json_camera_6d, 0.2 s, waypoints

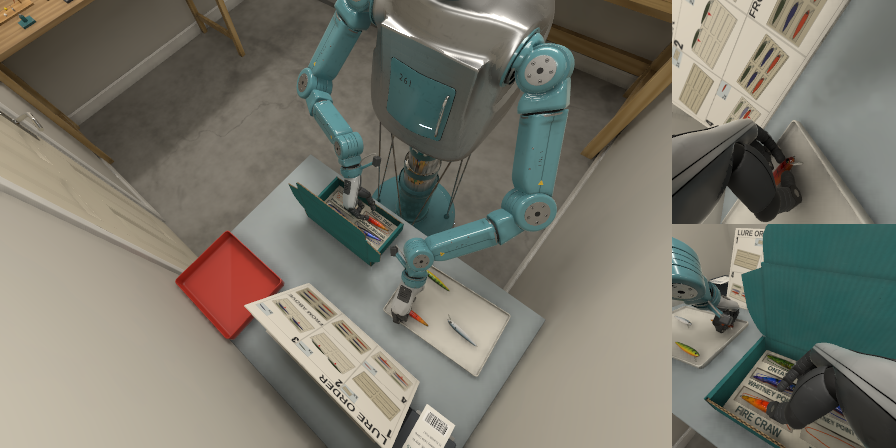R 104 -37 1025, 62 49 61, -58 81 -6, 9, tips 15 30 124, 15 64 125, 7 43 70. L 211 257 965, 35 52 78, 54 -79 29, 6, tips 18 -31 105, 18 -61 107, 6 -44 68. Base. Camera 1005, -11 -40 -91
{"right": {"position": [0.104, -0.037, 1.025], "rotation": [0.529, 0.318, -0.787, -0.577, 0.815, -0.059], "gripper": 0.009, "thumb": [0.015, 0.030, 0.124], "index": [0.015, 0.064, 0.125], "middle": [0.007, 0.043, 0.070]}, "left": {"position": [0.211, 0.257, 0.965], "rotation": [-0.763, -0.317, 0.563, 0.540, -0.792, 0.286], "gripper": 0.006, "thumb": [0.018, -0.031, 0.105], "index": [0.018, -0.061, 0.107], "middle": [0.006, -0.044, 0.068]}, "base": [0.000, 0.000, 0.000]}

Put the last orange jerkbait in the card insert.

{"right": {"position": [0.104, -0.038, 1.023], "rotation": [0.530, 0.318, -0.786, -0.576, 0.816, -0.058], "gripper": 0.009, "thumb": [0.015, 0.030, 0.124], "index": [0.015, 0.065, 0.125], "middle": [0.007, 0.044, 0.073]}, "left": {"position": [0.211, 0.257, 0.965], "rotation": [-0.763, -0.318, 0.563, 0.540, -0.792, 0.285], "gripper": 0.005, "thumb": [0.018, -0.032, 0.105], "index": [0.018, -0.061, 0.106], "middle": [0.006, -0.044, 0.068]}, "base": [0.000, 0.000, 0.000]}
